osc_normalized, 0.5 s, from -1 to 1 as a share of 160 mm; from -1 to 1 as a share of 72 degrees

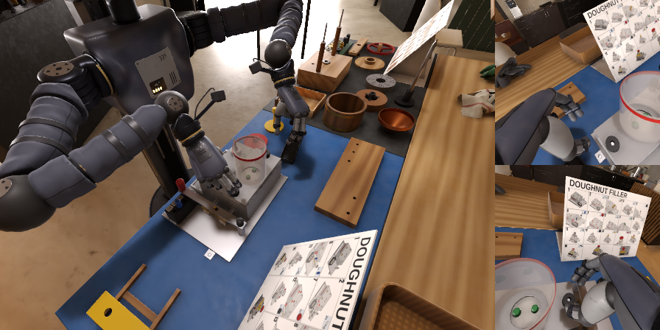R 486 -118 158, 16 30 -94, 87 -49 0, 35, tips 14 22 124, 24 72 126, 6 72 125, -10 40 65, -21 39 58. L 517 90 169, -5 -31 -95, -98 18 0, 35, tips 15 -22 124, 23 -72 125, 6 -72 125, -10 -40 66, -22 -39 60. Base. Camera 762 -371 625, -43 50 -75, 80 60 -5

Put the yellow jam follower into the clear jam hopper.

[0.001, -0.002, 0.473, 0.000, 0.000, 0.000, 0.27, 0.000, 0.000, 0.000, 0.000, 0.000, 0.000, 0.000, 0.000, 0.000, 0.001, 0.000, 0.008, -0.005, 0.002, 0.007, 0.000, 0.000, 0.000, 0.000, 0.000, 0.000, 0.28, 0.000, 0.000, 0.000, 0.000, 0.000, 0.000, 0.000, 0.000, 0.000, 0.000, 0.000, 0.000, 0.000, 0.000, 0.000, 0.000, 0.000, 0.000]
